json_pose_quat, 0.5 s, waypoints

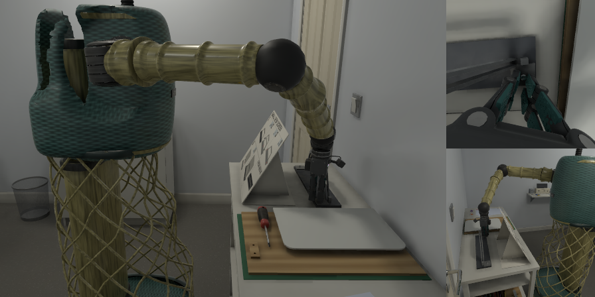R 728 -49 33, 0 -1 -100, -25 -97 1, 15. Base. Camera 514 -1235 568, -10 95 -30, 99 11 1
{"arm": {"position": [0.728, -0.049, 0.033], "rotation": [0.004, 0.992, -0.125, 0.002], "gripper": 0.015}, "base": [0.000, 0.000, 0.000]}

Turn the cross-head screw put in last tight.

{"arm": {"position": [0.732, -0.065, 0.033], "rotation": [0.003, 0.933, 0.361, 0.000]}}
